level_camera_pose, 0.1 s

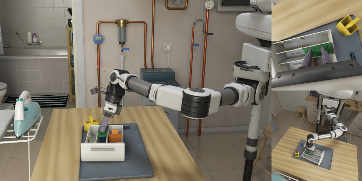R -130 534 1278, -32 95 -1, -2 1 100, 29. Camera 604, 0 28 96, 100 -1 0
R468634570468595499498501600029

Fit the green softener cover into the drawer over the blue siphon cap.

R468634570464593499498500600023
